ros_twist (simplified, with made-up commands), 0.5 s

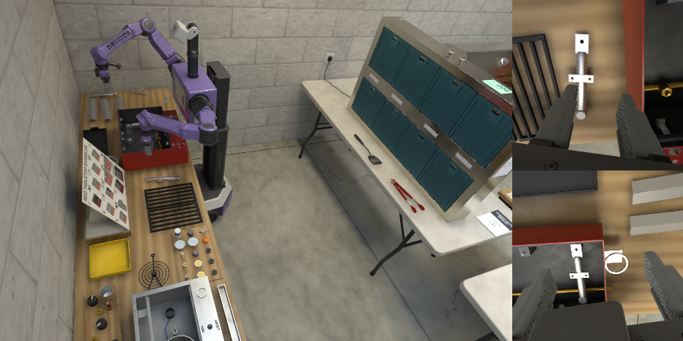R 510 -209 325, 0 0 -100, 0 -100 0, 94. L 390 285 210, 0 0 -100, -41 -91 0, 42. Base. Camera 604 1655 1444, -40 -59 -70, -89 44 14

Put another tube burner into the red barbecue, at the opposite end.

right_twist: {linear: {x: -0.001, y: -0.002, z: 0.001}, angular: {x: 0.00, y: 0.00, z: 0.00}}
right_gripper: {position: 0.094}
left_twist: {linear: {x: 0.001, y: 0.000, z: -0.001}, angular: {x: 0.00, y: 0.00, z: 0.00}}
left_gripper: {position: 0.042}
cmd_vel: {linear: {x: -0.001, y: 0.000}, angular: {z: 0.246}}
